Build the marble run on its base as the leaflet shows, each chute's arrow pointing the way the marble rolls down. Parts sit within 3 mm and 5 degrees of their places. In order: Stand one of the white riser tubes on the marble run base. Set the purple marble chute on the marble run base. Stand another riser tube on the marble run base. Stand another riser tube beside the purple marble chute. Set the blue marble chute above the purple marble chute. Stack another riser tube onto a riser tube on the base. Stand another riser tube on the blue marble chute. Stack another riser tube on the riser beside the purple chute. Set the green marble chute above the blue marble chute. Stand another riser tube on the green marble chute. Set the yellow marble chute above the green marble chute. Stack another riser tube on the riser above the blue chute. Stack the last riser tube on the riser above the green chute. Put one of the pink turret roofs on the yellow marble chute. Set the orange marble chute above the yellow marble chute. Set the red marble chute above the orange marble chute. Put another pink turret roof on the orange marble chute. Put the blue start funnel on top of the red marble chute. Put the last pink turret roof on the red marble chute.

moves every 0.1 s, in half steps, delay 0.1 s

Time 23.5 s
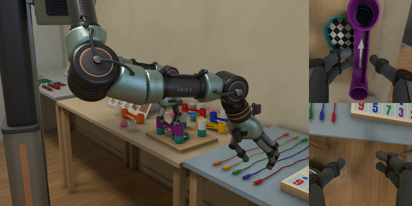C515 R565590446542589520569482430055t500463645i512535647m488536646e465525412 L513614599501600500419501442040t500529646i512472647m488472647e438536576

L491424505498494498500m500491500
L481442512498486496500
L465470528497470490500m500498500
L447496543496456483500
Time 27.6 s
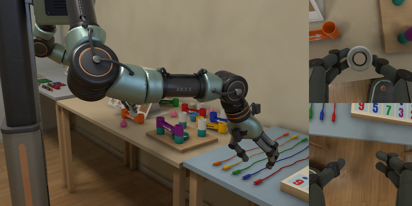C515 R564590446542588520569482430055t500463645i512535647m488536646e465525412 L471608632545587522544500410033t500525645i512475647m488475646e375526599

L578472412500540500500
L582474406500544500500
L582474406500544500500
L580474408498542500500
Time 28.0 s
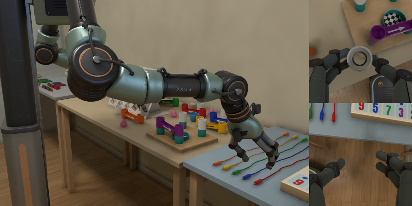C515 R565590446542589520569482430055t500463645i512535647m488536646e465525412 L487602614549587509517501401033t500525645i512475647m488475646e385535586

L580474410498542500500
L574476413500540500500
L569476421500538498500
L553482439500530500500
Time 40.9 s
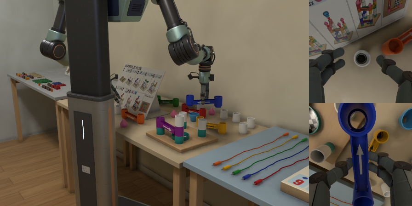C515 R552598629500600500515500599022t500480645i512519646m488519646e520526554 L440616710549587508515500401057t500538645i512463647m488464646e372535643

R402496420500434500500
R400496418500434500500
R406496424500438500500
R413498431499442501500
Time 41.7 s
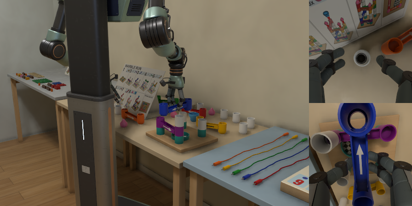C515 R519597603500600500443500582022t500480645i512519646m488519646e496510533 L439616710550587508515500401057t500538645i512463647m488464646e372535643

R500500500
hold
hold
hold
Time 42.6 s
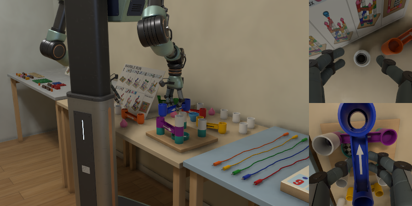C515 R519598603500600500442500582022t500480645i512519646m488519646e496510533 L440616710549587508515500401057t500538645i512463647m488464646e372535643

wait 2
R498502518
R496508540
R491514569
R488520589501500501500
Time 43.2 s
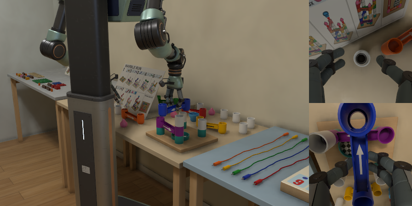C515 R519599608500600500442500582022t500480645i512519646m488519646e487518541 L440616710549587508515500401057t500538645i512463647m488464646e372535643

R490522582
R493526556
R498526527
R501526507
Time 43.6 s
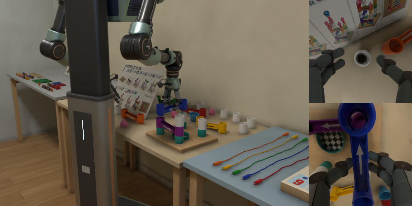C515 R517604623499600500442499582022t500480645i512519646m488519646e478527556 L439616711549587508515500401057t500538645i512463647m488464646e372535643

R501522499
R500518497
R499510499
hold
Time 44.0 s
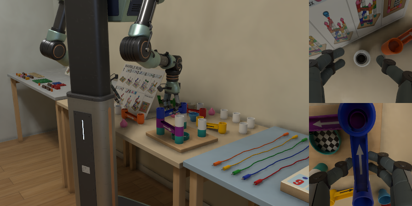C515 R517609623499600501442499582022t500480645i512519646m488519646e478527557 L440616710549587508515500401057t500538645i512463647m488464646e372535643

hold
hold
R501500499t500508497i500492498m500493498
R501498499t500503499i500497499m500498499
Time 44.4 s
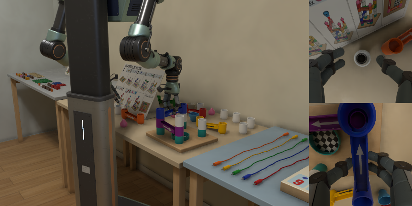C515 R517609623499600501442499582022t500480645i512519646m488519646e478527557 L439616710549587508515500401057t500538645i512463647m488464646e372535643

Rt500499500i500501500m500501500
R500494500t500498500i500502500m500502500
R500484500t500497500i500504500m500503500
R500470500t500496500i500504500m500504500
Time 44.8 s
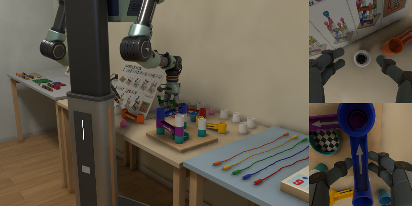C515 R517608623499600501442499582026t500478645i512521647m488521646e478527557 L440616710549587508515500401057t500538645i512463647m488464646e372535643

R500444500t500488500i500512500m500512500
R501426499t500486500i500514500m500514500
R507426502500506503500i500512500
R515444507501514504500
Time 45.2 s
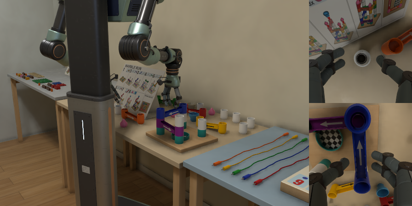C515 R517596623500600501443499582049t500466645i512532647m488532646e479526554 L439616710550587508515500401057t500538645i512463647m488464646e372535643

R532472516506526506500m500503500
R549496522508540509500
R571514531511560512500
R588522540514576514500
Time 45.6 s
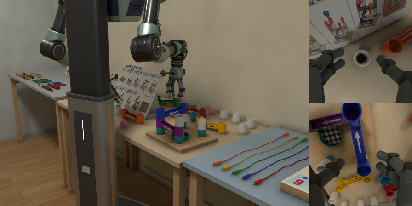C515 R524591627495600505462493592057t500462645i512537647m488536646e500527551 L439616710550587508515500401057t500538645i512463647m488464646e372535643

R599526546517584517500
R604526548518588519500
R599526546517590517500
R601526548518592516500
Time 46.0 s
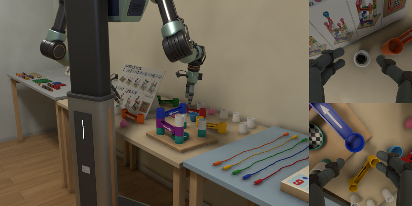C515 R545597636491597521522482596057t500462645i512537647m488537646e525524552 L440616710549587508515500401057t500538645i512463647m488464646e372535643

R598526548518590516500
R598526548518590516500
R598526548517588517500
R596526549517588515500
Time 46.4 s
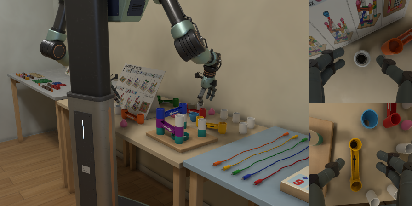C515 R566603647498593536577478560057t500462645i512537647m488537646e532526560 L440616710549587508515500401057t500538645i512463647m488464646e372535643

R598526550517590515500
R596528549518590516500
R596526549517590517500
R594526549515588516500
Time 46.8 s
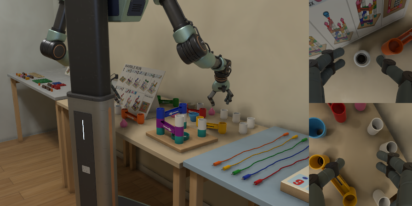C515 R587608657513589544599486500057t500462645i512537647m488537646e534530575 L440616710549587508515500401057t500538645i512463647m488464646e372535643

R587526547515580513500
R575526541514572512500
R550522527508550509500
R527516513504528504500
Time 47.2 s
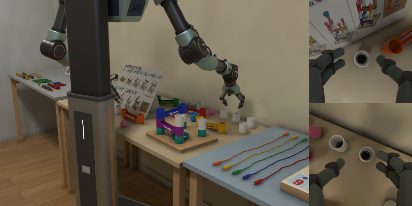C515 R605614667527587542585499447057t500462645i512537647m488537646e538532592 L440616710549587508515500401057t500538645i512463647m488464646e372535643

R508510503
L497498497
hold
hold
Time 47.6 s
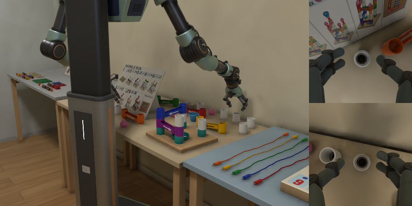C515 R607616667529587541581500441057t500462645i512537647m488537646e538532594 L440616710549587508515500401057t500538645i512463647m488464646e372535643

hold
hold
R499496499
hold
R497496497
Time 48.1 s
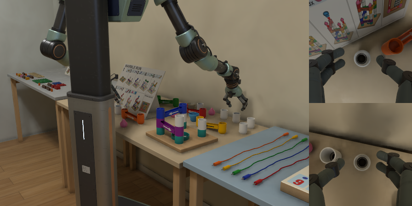C515 R607616668529587541581500441057t500462645i512537647m488537646e538532594 L440616710549587508515500401057t500538645i512463647m488464646e372535643

hold
hold
hold
R499508499500502500500t500505500i500495500m500495500
R500520497
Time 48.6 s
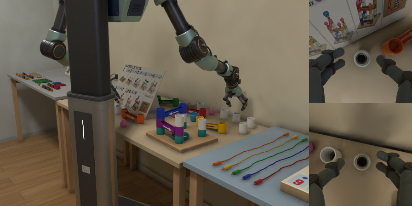C515 R607616667529587540581500441056t500463645i512536647m488536646e538532594 L440616710549587508515500401057t500538645i512463647m488464646e372535643

R500536497t500505500i500495500m500495500
R501544499t500505500i500495500m500495500
R497546500t500505500i500495500m500495500
R497538500t500505500i500495500m500495500
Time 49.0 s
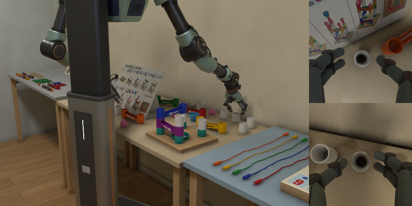C515 R608625667529587540580500441043t500469645i512530647m488530646e539531601 L440616710549587508515500401057t500538645i512463647m488464646e372535643

R499526499t500505500i500495500m500495500
R499514499t500505500i500495500m500495500
R499506499t500505500i500495500m500495500
Rt500499500i500495500m500501500
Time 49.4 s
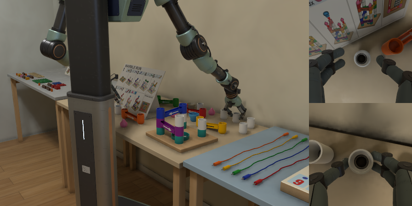C515 R607629667530587540580500441034t500474646i512525647m488526647e540530606 L440616710549587508515500401057t500538645i512463647m488464646e372535643

Rt500504499i500497499m500497499
Rt500509497i500494498m500494498
Rt500512497i500494498m500492498
Rt500509498m500495499
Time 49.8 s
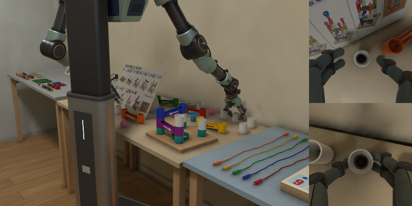C515 R607630667529587540580500441032t500475645i512524647m488525646e540530606 L440616710549587508515500401057t500538645i512463647m488464646e372535643

Rm500494499
R497492497i500493498 L500498492
R497482497t500509497 L502498487
R497466494500496500500m500493498 L502498487
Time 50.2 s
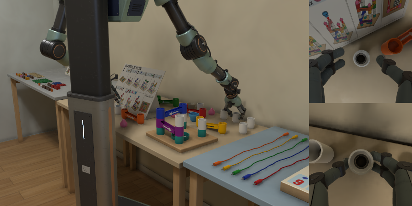C515 R607628667529587540580500441032t500475645i512524647m488525646e539531604 L440616709549587508515500401057t500538645i512463647m488464646e372535642

R495456489500488500500
R484458474500472500500
R473464460500458500500t500510497i500492498
R462466442500440500500m500492498
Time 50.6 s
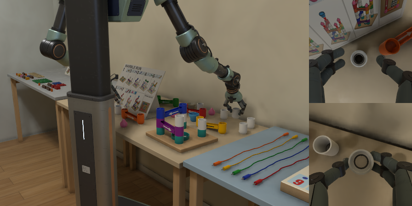C515 R604621662522587544590500455032t500475645i512524647m488525646e538531591 L440616708549587508515500401057t500538645i512463647m488464646e372535642

R455466432501426499500t500512497i500491498m500491498
R452466427503418500500
R451466425501416501500
R451464425500416500500
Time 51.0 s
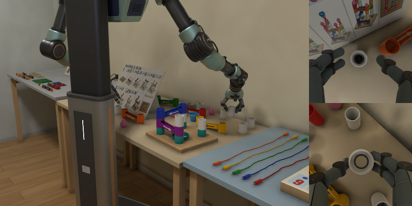C515 R594614648496587550600500509032t500476645i512524647m488525646e542526574 L440616708549587508515500401057t500538645i512463647m488464646e372535642

R449464427500418500500
R449466427500418500500 L497498500
R449466427499416501500
R449466429499416501500
